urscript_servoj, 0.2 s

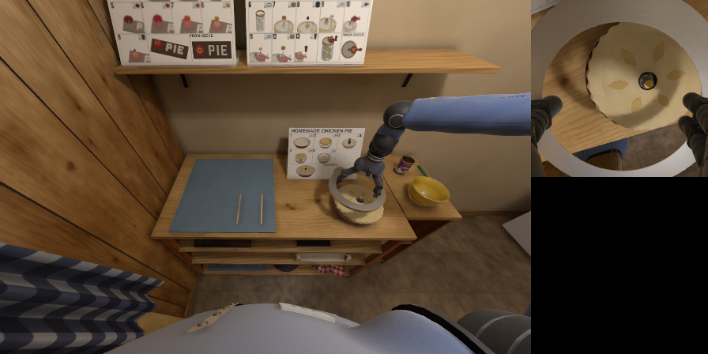R joints 108 60 -127 114 -68 0 -106, 650 -428 181, 0 0 -100, -39 -92 0, 141, tips 0 -80 178, 15 84 179, -15 84 178. Torso joints 865. Base. Head 0 49. Camera 134 -9 838, 66 0 -75, 0 -100 -1
servoj([1.8911, 1.0442, -2.2103, 1.9910, -1.1786, -0.0047, -1.8441])
rq_move(18)
set_thumb([0.000, -0.080, 0.178])
set_index([0.015, 0.084, 0.179])
set_middle([-0.015, 0.084, 0.178])
set_torso([0.865])
set_base([0.000, 0.000, 0.0000])
set_head([0.0000, 0.8484])

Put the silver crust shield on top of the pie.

servoj([1.8307, 1.1048, -2.1742, 1.9571, -1.1882, -0.0403, -1.9264])
rq_move(0)
set_thumb([0.000, -0.107, 0.166])
set_index([0.015, 0.108, 0.168])
set_middle([-0.015, 0.105, 0.169])
set_base([0.000, 0.000, -0.0001])
set_head([0.0007, 0.8469])
